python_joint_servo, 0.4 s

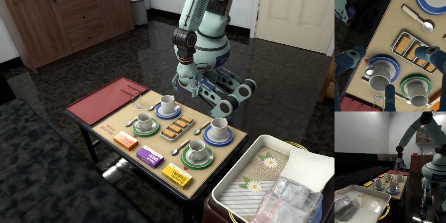R joints 73 34 112 25 36 -5, 125 -427 602, 0 7 -100, 2 -100 -7, 84, tips 0 -50 147, 43 25 146, -43 25 147. Torso joints 23. Base. Camera 741 -1175 1240, -57 55 -62, 74 67 -8
arm.servo_j([1.272, 0.597, 1.955, 0.444, 0.636, -0.092])
arm.gripper.move(0.084)
arm.move_thumb(0.000, -0.050, 0.147)
arm.move_index(0.043, 0.025, 0.146)
arm.move_middle(-0.043, 0.025, 0.147)
torso.move(0.023)
base.move(0.000, 0.000, 0.000)

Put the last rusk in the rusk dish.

arm.servo_j([1.277, 0.513, 2.027, 0.432, 0.655, -0.084])
arm.move_index(0.044, 0.025, 0.146)
arm.move_middle(-0.044, 0.025, 0.147)
